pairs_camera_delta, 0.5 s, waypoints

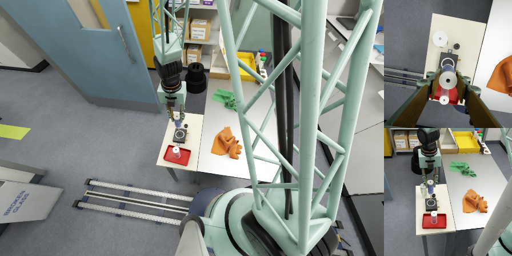R -89 -60 771, 0 52 85, 99 9 -6, 40. Camera 870, 0 -52 -85

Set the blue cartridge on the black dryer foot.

position x=+0 y=+39 z=+63 rotation rx=+0.2 ry=-0.1 rz=+0.1 grip=-39
